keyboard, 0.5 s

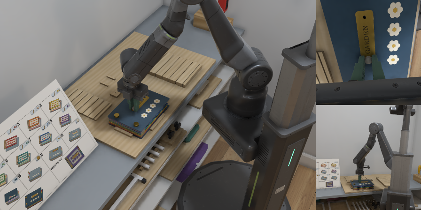R -100 1089 1119, 0 100 0, 85 0 -52, 13. Base. Camera 1961, 0 69 72, 100 1 0

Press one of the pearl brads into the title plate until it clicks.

> a1 r6 x4
